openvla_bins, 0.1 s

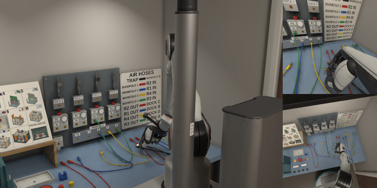R -5 285 1553, -52 82 24, 3 -26 96, 0, tips 24 52 155, 26 78 157, 9 64 89, -14 61 79, -31 59 72. Base. Camera 689, -1 -97 -25

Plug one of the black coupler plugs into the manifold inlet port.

132 115 122 128 128 128 0 128 127 128 128 128 128 128 128 128 128 128 128 128 128 128 128 128 128
